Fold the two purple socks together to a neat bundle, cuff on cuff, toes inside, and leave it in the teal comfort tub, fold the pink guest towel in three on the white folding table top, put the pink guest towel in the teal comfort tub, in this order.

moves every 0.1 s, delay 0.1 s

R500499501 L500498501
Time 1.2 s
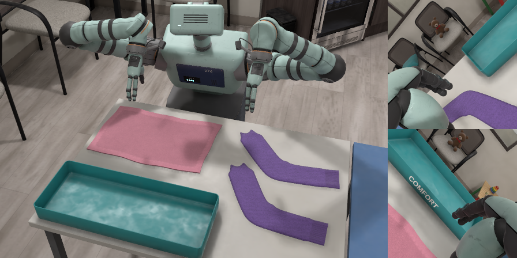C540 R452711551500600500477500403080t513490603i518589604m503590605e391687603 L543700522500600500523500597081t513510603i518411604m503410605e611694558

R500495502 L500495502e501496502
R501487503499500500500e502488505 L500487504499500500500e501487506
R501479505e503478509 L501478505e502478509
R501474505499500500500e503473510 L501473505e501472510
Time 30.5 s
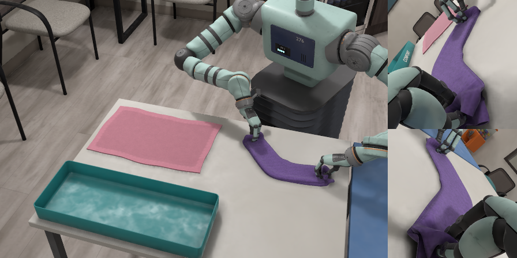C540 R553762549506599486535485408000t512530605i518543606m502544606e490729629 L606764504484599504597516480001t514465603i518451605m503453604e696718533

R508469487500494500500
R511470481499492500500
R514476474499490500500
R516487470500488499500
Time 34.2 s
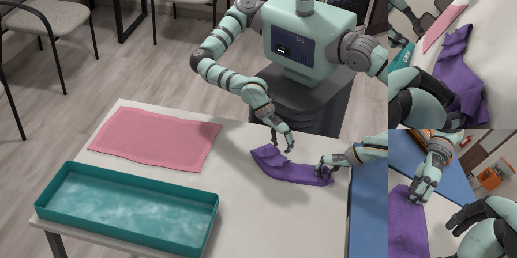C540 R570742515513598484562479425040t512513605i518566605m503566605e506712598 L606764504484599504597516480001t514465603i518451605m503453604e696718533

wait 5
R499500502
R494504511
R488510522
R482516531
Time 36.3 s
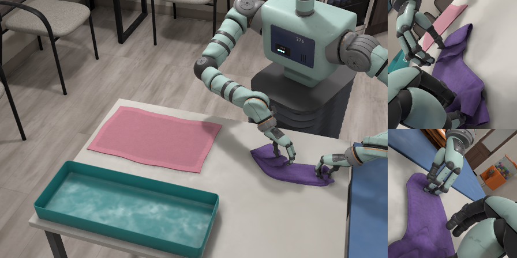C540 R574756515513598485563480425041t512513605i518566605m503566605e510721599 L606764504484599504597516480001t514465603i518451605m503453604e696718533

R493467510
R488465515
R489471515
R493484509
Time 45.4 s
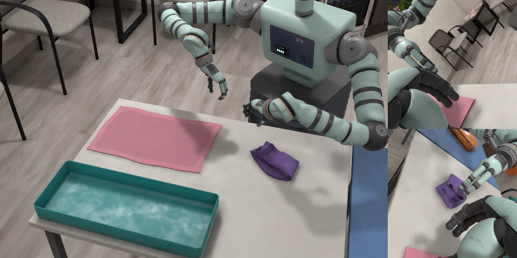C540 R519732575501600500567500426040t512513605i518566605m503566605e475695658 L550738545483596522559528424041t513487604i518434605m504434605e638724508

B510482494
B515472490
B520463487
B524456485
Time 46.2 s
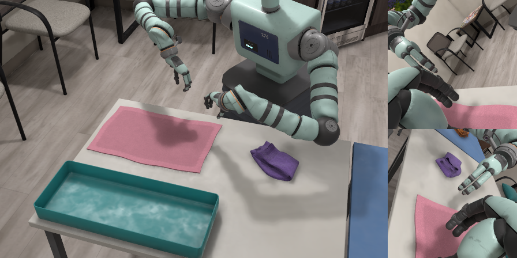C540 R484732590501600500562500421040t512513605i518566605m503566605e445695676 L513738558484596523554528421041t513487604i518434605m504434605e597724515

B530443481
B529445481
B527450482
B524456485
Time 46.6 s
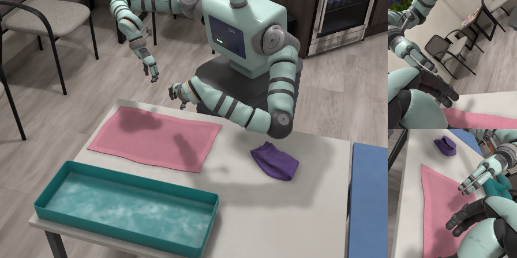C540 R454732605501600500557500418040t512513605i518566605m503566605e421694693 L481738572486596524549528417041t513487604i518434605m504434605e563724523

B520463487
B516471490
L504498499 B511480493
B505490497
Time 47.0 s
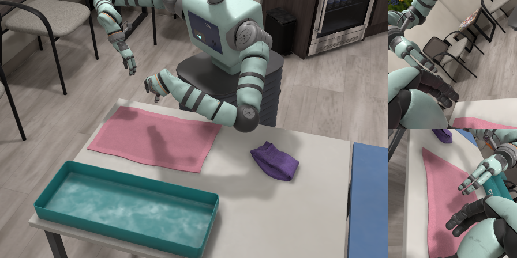C540 R434732617501600500554499416040t512513605i518566605m503566605e405694706 L459738582487596524546528415041t513487604i518434605m504434605e540724530

hold
hold
hold
hold
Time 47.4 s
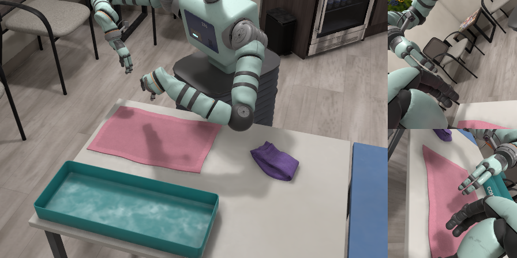C540 R432732618500600500553500415040t512513605i518566605m503566605e402694708 L457738583487596525545528415041t513487604i518434605m504434605e537724531

hold
hold
hold
hold
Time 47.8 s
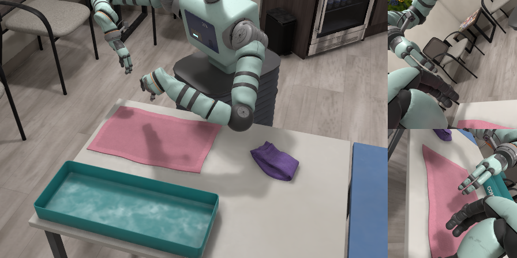C540 R431732618501600500553500415040t512513605i518566605m503566605e402695708 L457738583487596525545528415041t513487604i518434605m504434605e537724531

L511499492500495500500t500503500i500497500m500497500
L520500482500490500500t500509500i500491500m500491500
L528500475501487501500t500514500i500486500m500486500
L534500470501484501500t500515501i500483500m500483500
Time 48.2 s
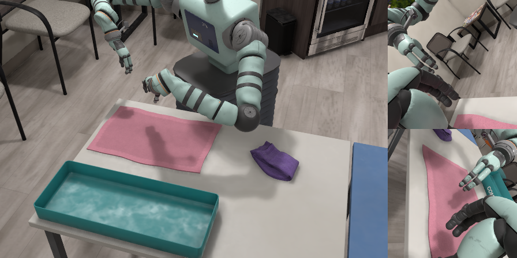C540 R432732618501600500553500415040t512513605i518566605m503566605e402695708 L461738579485596524552528419046t513490604i518431606m504431605e544724530

L536500468500483500500t500515499i500487499m500484500
L536500468500483500500t500511499i500492499
L535501468501483500500i500496499e557489512
L535501468501483500500e554490517
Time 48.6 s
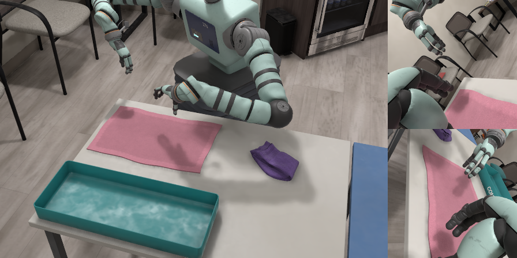C540 R432732618501600500553500415040t512513605i518566605m503566605e403695708 L476738566478596520570529435081t513508604i518415605m504412606e571719531

L536501468500482500500e551489520
L536501469500482500500
L536501470500483500500
L536500471500482500500
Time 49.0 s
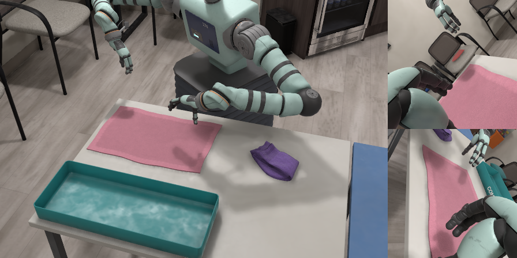C540 R432732618501600500553500415040t512513605i518566605m503566605e402695708 L492739551473595514584531456081t513510603i518411604m504411605e594715540

L537501473499482499500
L538502475499482498500
L538503477499482497500
L539503479499482496500
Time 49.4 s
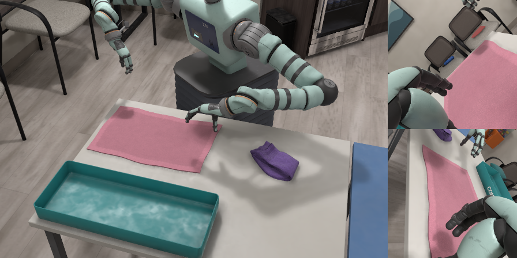C540 R432732618501600500553500415040t512513605i518566605m503566605e402695708 L508740539471595506593530480081t513510603i518411604m504410605e609715554

L539503481500482496500
L539503483500483496500
L539504485500483495500
L540505487501482494500
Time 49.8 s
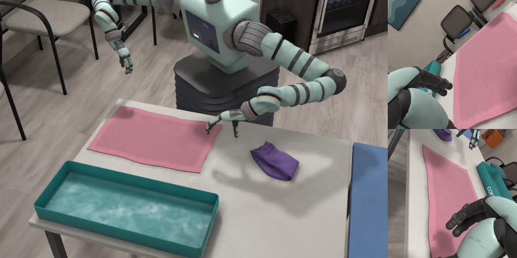C540 R432732618501600500553500415040t512513605i518566605m503566605e402695708 L525742531475597499597525504081t513510603i518411604m504410605e619714569

L540505490501483493500e513494527
L539504491501483493500e511494525
L539504492502483493500
L539505492502484493500
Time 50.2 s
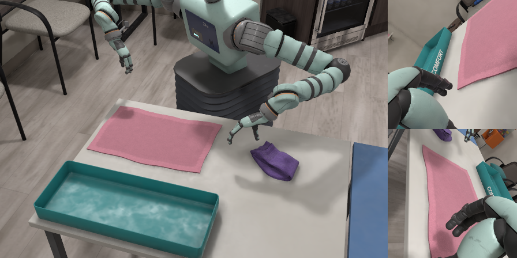C540 R432732618501600500553500415040t512513605i518566605m503566605e402695707 L542744526485599495594515530081t513510603i518411604m504410605e625711581

L539504492503484494500
L538504492503484494500e505498518
L534504493503486494500e501507513
L528503495503488495500
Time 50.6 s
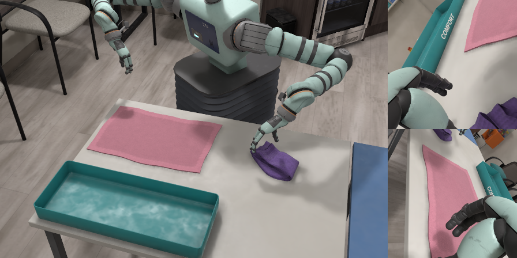C540 R432732618501600500553500415040t512513605i518566605m503566605e402695707 L560747522495600498585505552081t513510603i518411604m504410605e628708590

L516501498501493497500
L505499499
hold
L500499501500500500500
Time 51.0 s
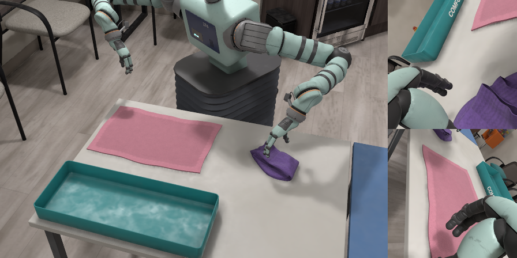C540 R432732618501600500553500415040t512513605i518566605m503566605e402695707 L567748521500600500579500562081t513510603i518411604m504410605e628709593

hold
hold
L500498502
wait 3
Lt500503499i500496498m500498499
Lt500510496i500489495m500493496
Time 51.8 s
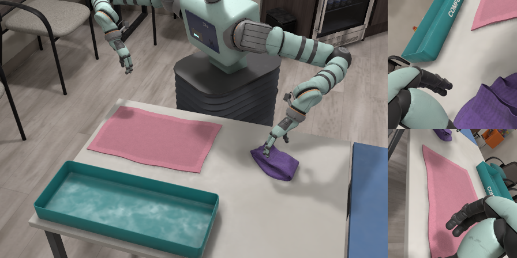C540 R432732618501600500553500415040t512513605i518566605m503566605e402695707 L567748521500600500579500562081t513510603i518411604m504410605e628709593

Lt500516491i500484490m500485491
Lt499517488i500485489m500484489
Lt498512490i500489491m500489492
Lt498507493i500493493m500491493
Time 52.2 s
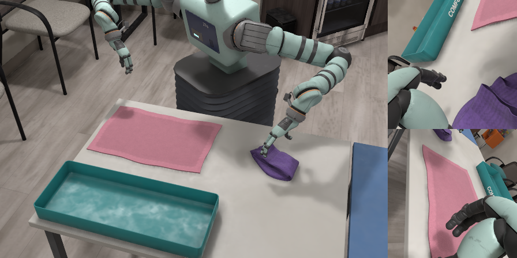C540 R432732618501600500553500415040t512513605i518566605m503566605e402695707 L567748521500600500579500562081t512527594i518395596m504396596e628709593

hold
Lt500501498
L500500501t502498502i500505503m500504503
L500508501i500504502m500502501
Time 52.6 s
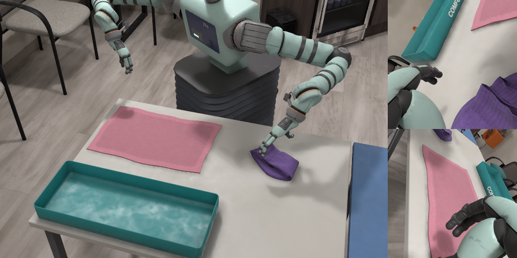C540 R432732618501600500553500415040t512513605i518566605m503566605e402695707 L567748521500600500579500562081t511531589i518390590m503389591e628709593

L500517501t501497503i500505503m500503501
L500521501t500497503m500502502
L500522501t500498501m500502501
L500521501t501500500i500500501
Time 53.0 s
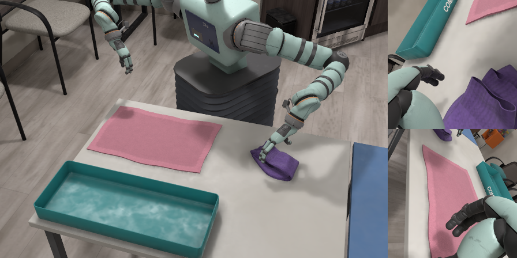C540 R432732618501600500553500415040t512513605i518566605m503566605e402695707 L567756521500600500579500562081t513528593i518395593m503393594e627713594

L500519501t500500499
L500518501t500496503i500503502m500502501
L500516501t500497503i500503502m500503503
Li500504503e496509500
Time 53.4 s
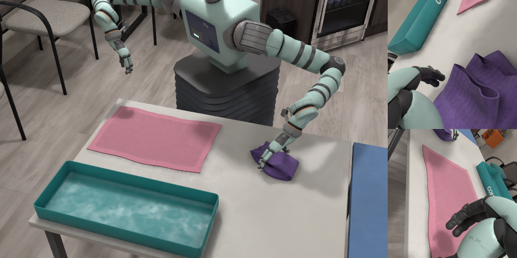C540 R432732618501600500553500415040t512513605i518566605m503566605e402695707 L567765521500600500579500562081t513526594i518396595m504395595e625719595

L501499501t500498501i500504503m500504503
L501496501t500498501i500505503m500504503
L500495501t500496503i500506504m500505504
L500495501t500491505m500504503
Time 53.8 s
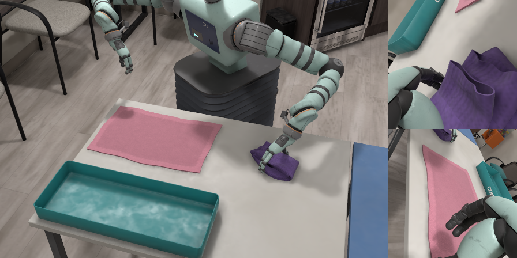C540 R432732618501600500553500415040t512513605i518566605m503566605e402695707 L567766521500600500579500562081t513523596i518401598m504399599e625721596

L501496501t500491505i500504503m500507504
L501496501t500492505i500506503
L501496501t500494504i500506504m500505503
Lm500504503
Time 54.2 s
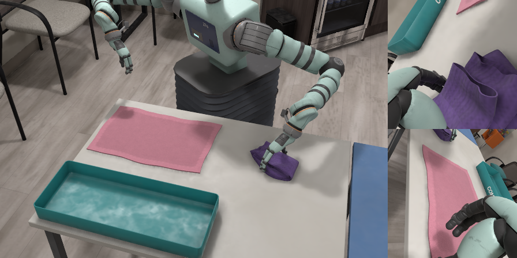C540 R432732618501600500553500415040t512513605i518566605m503566605e402695707 L567765521500600500579500562081t513514602i518407602m504406603e625720596

L500498501t500496501m500501500
Lt500490503i500505502m500503501
Lt500486503i500508502m500504500
Lt500486503i500508502
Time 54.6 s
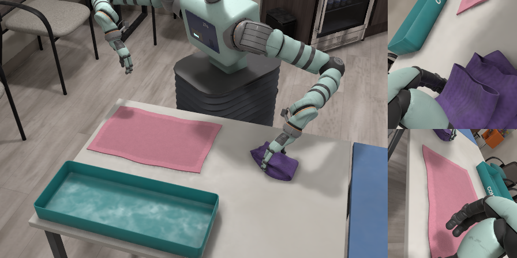C540 R432732618501600500553500415040t512513605i518566605m503566605e402695707 L567765521500600500579500562081t513507604i518412605m504409604e625719596

L501498501t500486502i500509502m500507501
Lt500489501i500508502m500507502
L500499500t500492500m500506501
Lt500494500
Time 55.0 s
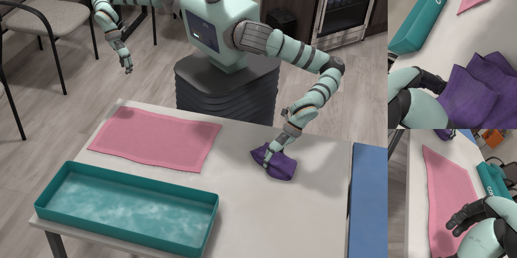C540 R432732618501600500553500415040t512513605i518566605m503566605e402695707 L567764521500600500579500562061t513493607i518422607m504417606e625719596

Li500503500m500502500
L501499501t500497499i500503500m500502500
Li500503500
Li500503500m500502500
Lt500497499i500504499m500503500
Lt500496499i500506499m500505500
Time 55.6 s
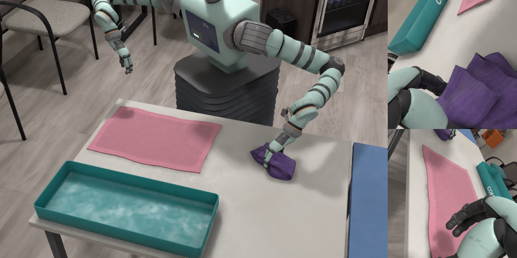C540 R432732618501600500553500415040t512513605i518566605m503566605e402695707 L567764521500600500579500562052t513487606i518425607m504420606e625719595

Lt500494498i500507498m500507499
Lt501492498i500509498m500509499
Lt501491498i500509499m500509499
Lt501491498i500509499m500509499
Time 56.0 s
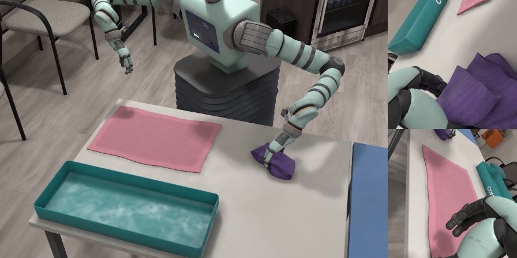C540 R432732618501600500553500415040t512513605i518566605m503566605e402695707 L567764521500600500579500562039t513482604i517433605m504427605e625719595

Lt500492498i500508499m500508499
Lt500493499i500507499m500507500
Lt500494499i500506499m500505500
Lt500494499i500505499m500504500
